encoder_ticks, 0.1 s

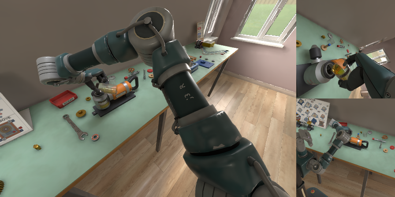R joints 120 8 -122 81 -102 98 -87, 617 -69 1012, -6 -42 -91, 81 -56 21, 45, tips 15 15 124, 24 75 125, 6 76 125, -10 42 56, -22 41 51. Torso joints 607. Base. Head -30 42. Camera 127 -43 1335, 64 -37 -67, -50 -87 0
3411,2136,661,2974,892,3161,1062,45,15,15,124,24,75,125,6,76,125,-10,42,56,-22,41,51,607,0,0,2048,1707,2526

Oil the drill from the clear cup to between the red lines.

3421,2197,683,3045,871,3110,1151,30,16,37,121,23,65,123,6,64,122,-10,42,56,-21,41,51,607,0,0,2048,1708,2526
